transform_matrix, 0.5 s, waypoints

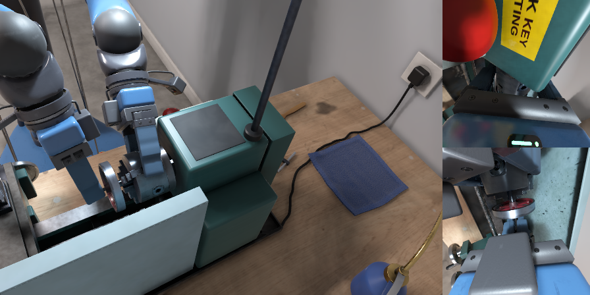R 748 -10 201, 48 15 -86, 87 0 49, 9. L 744 77 199, 82 -14 -56, 57 1 82, 81. Camera 1053 -46 682, -48 41 -78, 50 85 14
right matrix: -0.075 0.874 0.480 0.748 0.989 0.003 0.149 -0.010 0.129 0.486 -0.864 0.201; gripper: 0.009
left matrix: 0.115 0.567 0.816 0.744 0.990 0.006 -0.143 0.077 -0.086 0.824 -0.561 0.199; gripper: 0.081

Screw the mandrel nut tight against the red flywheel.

right matrix: -0.069 0.853 0.518 0.748 0.990 -0.006 0.141 -0.010 0.123 0.522 -0.844 0.201; gripper: 0.022
left matrix: 0.111 0.577 0.809 0.744 0.991 0.001 -0.137 0.077 -0.080 0.817 -0.571 0.199; gripper: 0.072
